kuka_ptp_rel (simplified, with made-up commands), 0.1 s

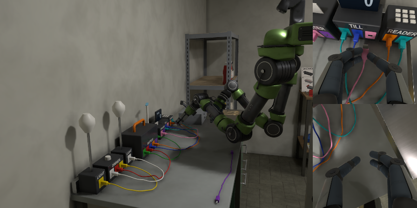R joints -7 3 137 32 -104 120, 481 -132 82, 34 -8 -94, -21 -98 0, 21, tips 0 -19 145, 12 19 146, -12 19 147. L joints -31 26 92 0 -65 121, 690 -52 60, 63 27 -73, 31 -95 -8, 9, tips 0 13 144, 12 -13 145, -12 -13 145. Torso joints 565. Base. Camera -102 1402 526, 54 -82 -20, -84 -54 -4

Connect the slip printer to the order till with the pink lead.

R: GRIP(21.2)
L: GRIP(0.0)
